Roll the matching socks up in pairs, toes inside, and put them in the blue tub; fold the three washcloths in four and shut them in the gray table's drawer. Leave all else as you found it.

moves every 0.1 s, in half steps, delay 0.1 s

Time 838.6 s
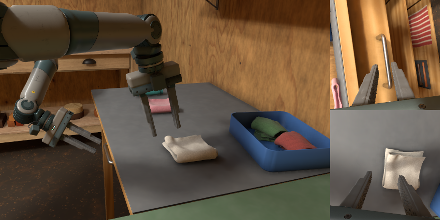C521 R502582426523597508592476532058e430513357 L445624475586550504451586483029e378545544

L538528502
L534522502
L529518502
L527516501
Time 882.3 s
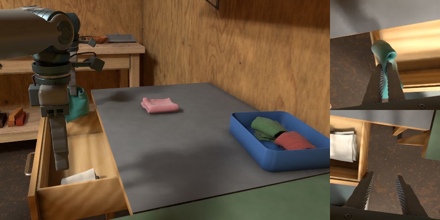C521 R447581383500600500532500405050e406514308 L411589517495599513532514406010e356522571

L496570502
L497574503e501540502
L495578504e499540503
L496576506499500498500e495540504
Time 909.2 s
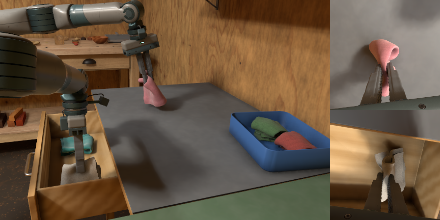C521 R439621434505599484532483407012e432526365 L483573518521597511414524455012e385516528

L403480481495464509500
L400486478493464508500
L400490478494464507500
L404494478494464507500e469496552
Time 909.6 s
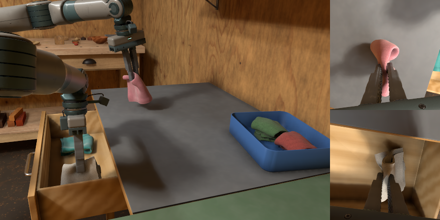C521 R439621434505599484532483407012e432526365 L468570515515598512424519438012e379514540

L407496479494464507500e474494543
L407498479494464507500e473494541
L407500479495464504500e473498541
L407498481495464504500e472496539
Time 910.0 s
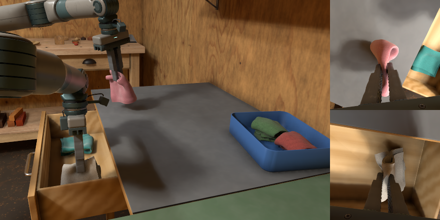C521 R439621434505599484532483407012e432526365 L453570512511599512437516424012e374512548

L407498481495464504500
L409498480495464504500
L411498479495464504500
L413500479497466503500
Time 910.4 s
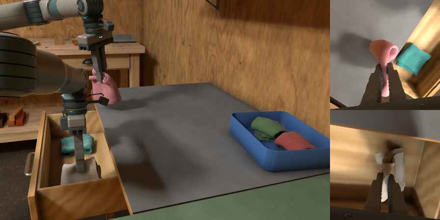C521 R439621434505599484532483407012e432526365 L439570509507599512453514413012e369512555

L414502476497468503500
L414506476497472503500
L416512475498474501500
L427518476498476501500
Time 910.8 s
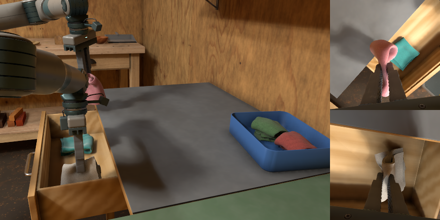C521 R439621434505599484532483407012e432526365 L425571505504599512468513406012e365512560

L441524481498478501500e489508514
L460534485499480503500
L473546488499484503500
L485562492500486500500
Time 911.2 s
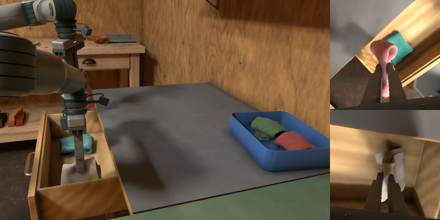C521 R439621434505599484532483407012e432526365 L417576503502599512479512403012e364514562

L490570493500488500500
L494556496500490500500
R497498499
L497510497
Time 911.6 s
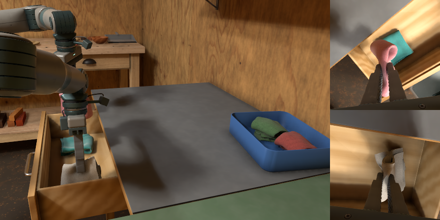C521 R439621435505599484532483407012e432526365 L416586502501599512484512402012e364519562

hold
hold
hold
hold
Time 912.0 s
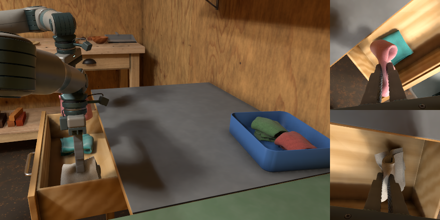C521 R439621434505599484532483407012e432526365 L416586502501599512484512402012e364519562

hold
L500498500
hold
hold
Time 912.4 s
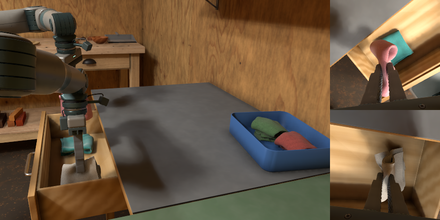C521 R439621434505599484532483407012e432526365 L416586502501599512484512402012e364519562

L500498500
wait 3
R496488506
R493480514
R490474522502500499500
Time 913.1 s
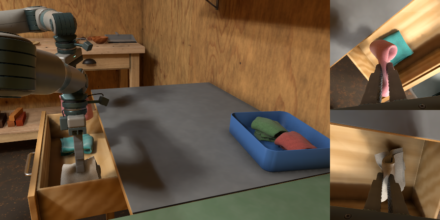C521 R439620435505599484532483407012e432525365 L417586502501599512484512402012e365520562

R489474525503500501500
R488478527
R489482529503500501500
R488486532503500501500
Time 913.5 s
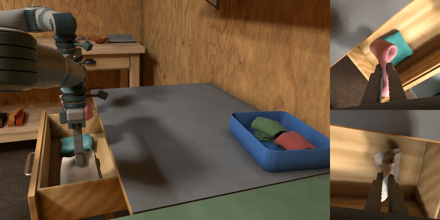C521 R438616439505599485532484407012e432524368 L417586502501599512484512402012e365520562

R488490532504500500500
R489492523
R492496512
hold
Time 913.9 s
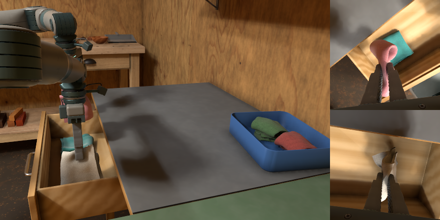C521 R436615444505599487532486406012e432524371 L417586502501599512484512402012e365520562

hold
hold
hold
R499498498
hold
R501498497
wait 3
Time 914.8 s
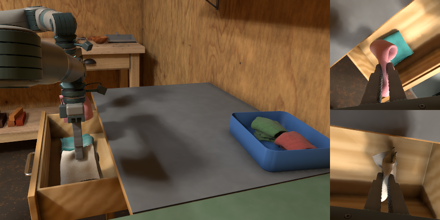C521 R436615444505599487532486406012e432524371 L417586502501599512484512402012e365520562

R499480498505500502500
R498462496513500505500
R499446494519500507500
R500440491521500508500
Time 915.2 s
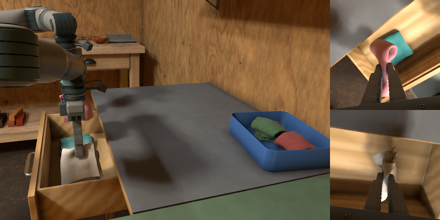C521 R436611443503600492532492406011e432522366 L417586502501599512484512402012e365520562

R501440488523500507500e489480434
R502442490524500509505
R501444488527500510500
R503446488525500511500
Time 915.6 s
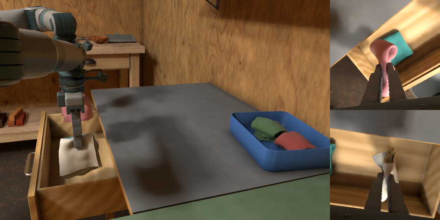C521 R437601442498600505533506406011e430519355 L417586502501599512484512402012e365519562

R503460488519500507500
hold
hold
hold
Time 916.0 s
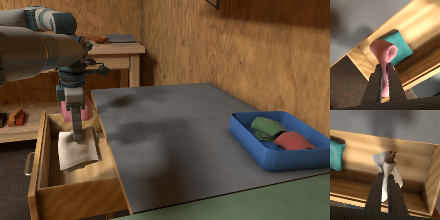C521 R437597440495599513532514406011e428519348 L417586502501599512484512402012e365520562

hold
hold
hold
hold
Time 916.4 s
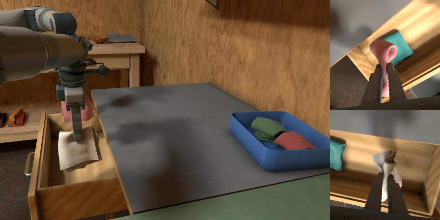C521 R437597440495599513532514406011e428519348 L417586502501599512484512402012e365520562

hold
hold
hold
hold
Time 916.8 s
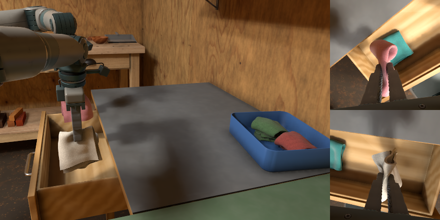C521 R437597440495599513532514406011e428519348 L417586502501599512484512402012e365519562

hold
hold
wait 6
R502500490496508500500
R509504481493516499500
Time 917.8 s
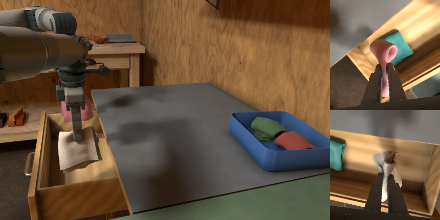C521 R437597440495599513532514406011e428519348 L417586502501599512484512402012e365519562

R513508472488524497500
R516510468486526498500
R515512466486526498500
R515514466486526498500
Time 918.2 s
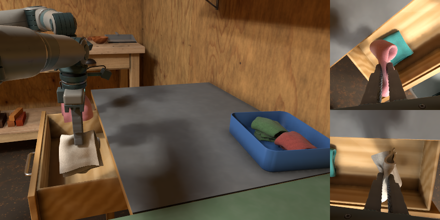C521 R440598435498600506519507402011e428518348 L417586502501599512484512402012e365519562

R516516468485526496500
R514518469485526496500
R514518469485526496500
R515518471486526498500
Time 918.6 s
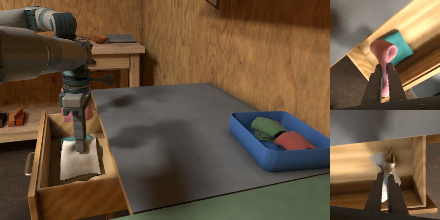C521 R443602430500600499504499400011e428518348 L417586502501599512484512402012e365519562

R516522468487528500500
R516526468487528500500
R513528472487528501500
R510528478489526501500
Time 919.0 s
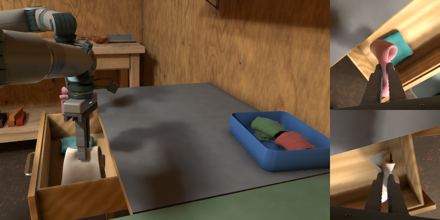C521 R446606425499600491489491401011e429520349 L417586502501599512484512402012e365519562

R503526488491518500500
R495526498
R488522508
R484518512e504510514
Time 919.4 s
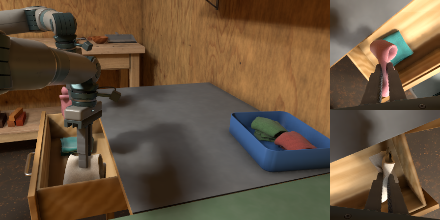C521 R446610424498599488481487403011e430522351 L417586502501599512484512402012e365519562

R483514515e504502518
R479510516
R478508519
R476506520
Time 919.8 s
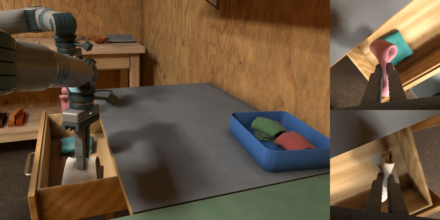C521 R443613427498599488481487403011e430522354 L417586502501599512484512402012e365520562

R478506519
R478506519501498502500
R476504520
R476504520500496500500
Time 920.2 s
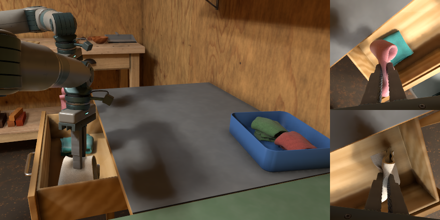C521 R439614430497599488482488402011e431523357 L417586502501599512484512402012e365520562

R476504520
R478504519500496500500
hold
hold
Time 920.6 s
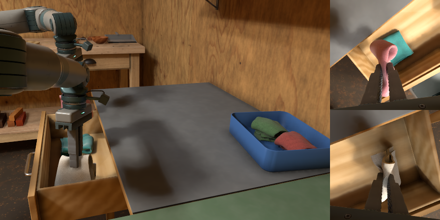C521 R436615433498599488484488402011e431524360 L417586502501599512484512402012e365520562

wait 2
R497498499
R496498502
R493502508
R488506517
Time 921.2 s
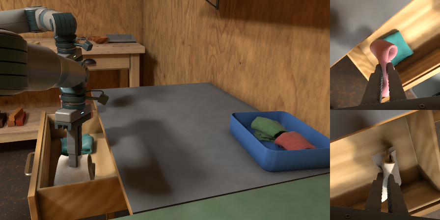C521 R436615433497599488484488402011e431524360 L417586502501599512484512402012e365520562

R485510520497500499500
R484512523
R484514523
R484514523497500499500
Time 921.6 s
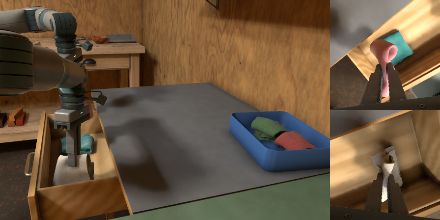C521 R433617437498599487485487402011e432525364 L417586502501599512484512402012e365520562

R484516523496500500500
R484516523
R486518522496500500500
R486518522496500500500
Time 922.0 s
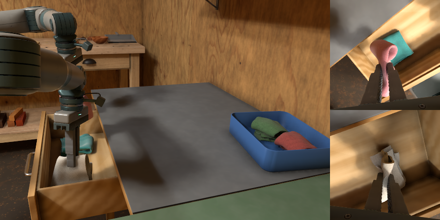C521 R431620441498599485485485402011e433527370 L417586502501599512484512402012e365520562

R486518522496500500500
R488520521496500502500
R488520521496498502500
R487520519496496500500
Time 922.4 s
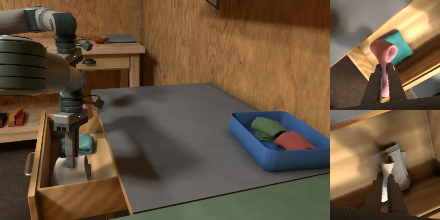C521 R429624444497598483485482403011e433529376 L417586502501599512484512402012e365520562

R487520519496496500500
R488520517496496500500
R492514512
hold
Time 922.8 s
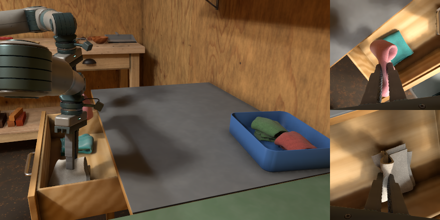C521 R428627447497598480488480403011e433532381 L417586502501599512484512402012e365520562

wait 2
R497498499
R499500498498498501500
R504504500497492499500
R510508502496484500500
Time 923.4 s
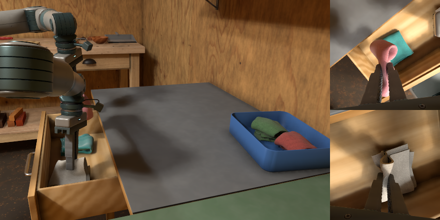C521 R428628448497598480488480403011e433532382 L417586502501599512484512402012e365520562

R514510502496480500500
R514512502496478500500
R516510501496476500500
R513510500496476500500
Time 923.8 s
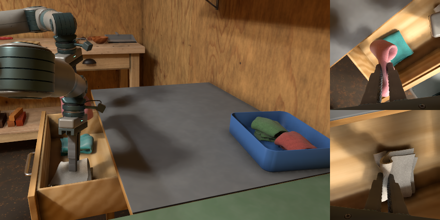C521 R430630448499597477499477403011e432533384 L417586502501599512484512402012e365520562

R514508498496476500500
R515508495497476499500
R515506491497476497500
R514506487497476497500e500494504
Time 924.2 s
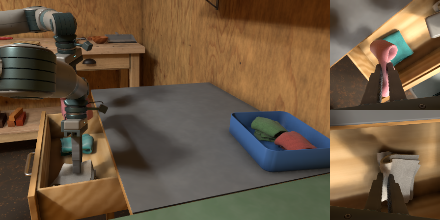C521 R433631448503597475512475404011e432533386 L417586502501599512484512402012e365520562

R513504485496476500500
R514504483496476500500
R513502481496482500500
R510502480497488499500
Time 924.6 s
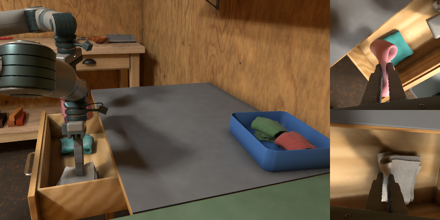C521 R435632446507596474524473407011e432532385 L417586502501599512484512402012e364520562

R510502478497492499500
R508502474497494499500
R509502472497494499500
R509502467497494499500
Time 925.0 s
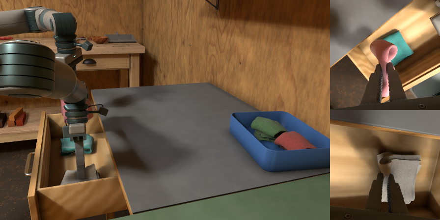C521 R437633442508596473528471409011e433532383 L417586502501599512484512402012e364520562

R508502465
R506500466497496499500
R503500474
hold
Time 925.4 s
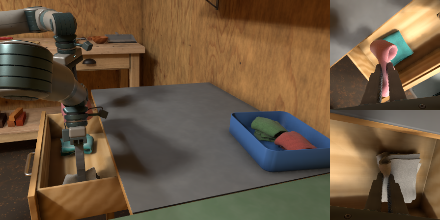C521 R438633437510595472530470410011e433531379 L417586502501599512484512402012e364520562

hold
hold
hold
R499498503503500501508
R498498505505500502510
